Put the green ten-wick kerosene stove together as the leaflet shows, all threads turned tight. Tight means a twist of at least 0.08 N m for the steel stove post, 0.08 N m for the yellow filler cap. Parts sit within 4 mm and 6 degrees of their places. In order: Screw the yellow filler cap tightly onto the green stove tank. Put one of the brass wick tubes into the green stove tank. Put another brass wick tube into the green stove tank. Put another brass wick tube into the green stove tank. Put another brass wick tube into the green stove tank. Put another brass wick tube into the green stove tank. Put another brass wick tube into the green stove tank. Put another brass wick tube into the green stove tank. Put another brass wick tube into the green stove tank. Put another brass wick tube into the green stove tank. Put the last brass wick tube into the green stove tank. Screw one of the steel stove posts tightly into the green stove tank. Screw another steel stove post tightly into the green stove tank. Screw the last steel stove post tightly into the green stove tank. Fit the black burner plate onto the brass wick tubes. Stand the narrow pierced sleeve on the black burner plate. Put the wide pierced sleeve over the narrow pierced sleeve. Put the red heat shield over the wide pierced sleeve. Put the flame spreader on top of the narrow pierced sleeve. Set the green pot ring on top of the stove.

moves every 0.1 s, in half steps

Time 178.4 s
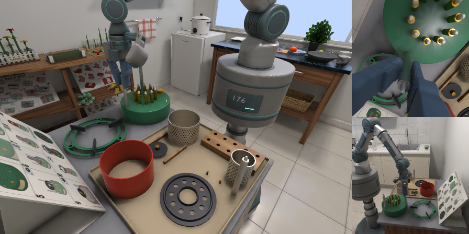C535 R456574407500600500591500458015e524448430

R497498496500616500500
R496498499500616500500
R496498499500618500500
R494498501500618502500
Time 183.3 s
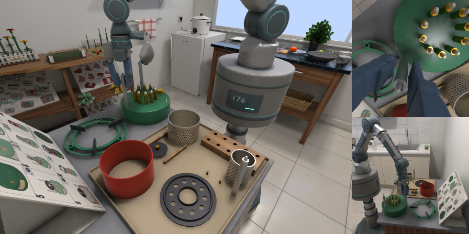C535 R457575408500600500600500508025e525448431

R498496509500404500484
R499498504500452500500
hold
R504498501
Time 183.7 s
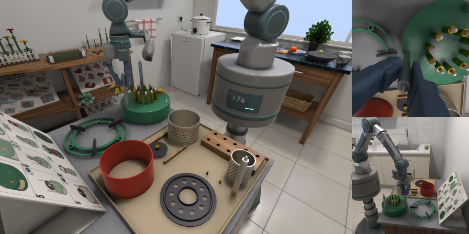C535 R456575408500600500592500539015e525448431

hold
hold
R504496501502526500500
R504498499502570500500
R504498497500604500500
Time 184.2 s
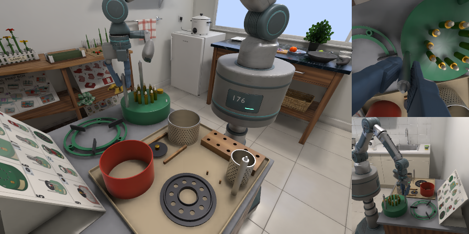C535 R456575408500600500596500528015e524448431

R503498495500616500500
R501498496500618500500
R499498496500618500500
R497498496500618500500
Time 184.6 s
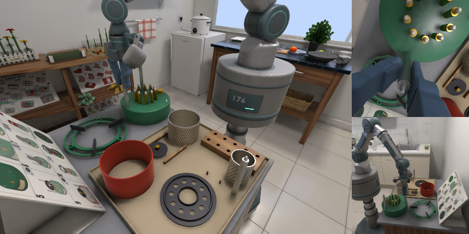C535 R456575406500600500581500441015e524449430

R496498499500618500500
R494498501500618500500
R493498504500618500500
R493498505500620500500
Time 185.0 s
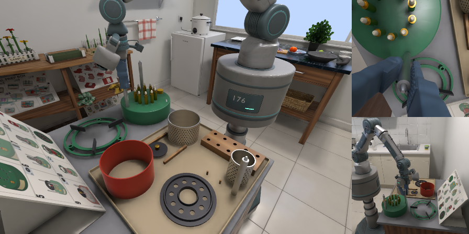C535 R454575405500600500511500401015e523450430

R493498507500620500500
R496498509500618500500
R498498511500618500500
R498498511500618500500
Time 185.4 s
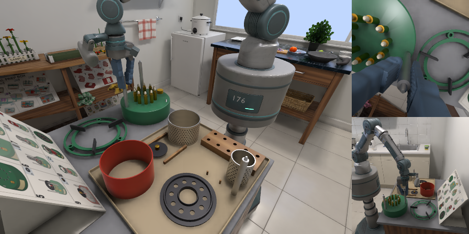C535 R453575406500600500441500419015e523450430

R500498512500618500500
R503498514502618500500
R505498513502618500500
R509498513502618500500
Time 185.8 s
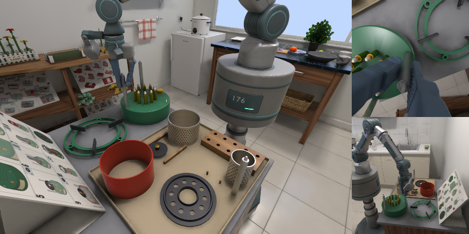C535 R452575407500600499401500489015e522450431

R511498512502620500500
R513498512502620500500
R515498511500620500500
R514498509500594500500
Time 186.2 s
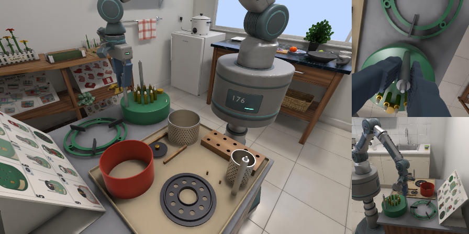C535 R452575409500600500432500574015e523450431

R509498506500550500500
hold
hold
R505498503502502500510
